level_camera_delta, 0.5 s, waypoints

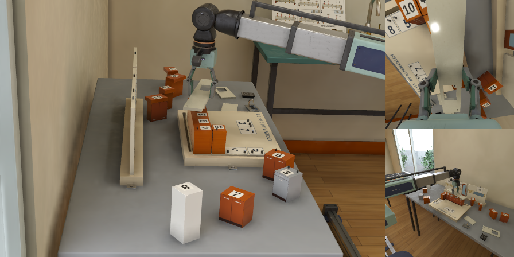R 56 591 1796, 0 100 0, -98 0 20, 53. Camera 717, 2 37 93, 100 -5 0

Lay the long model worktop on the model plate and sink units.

R499525462500470500490
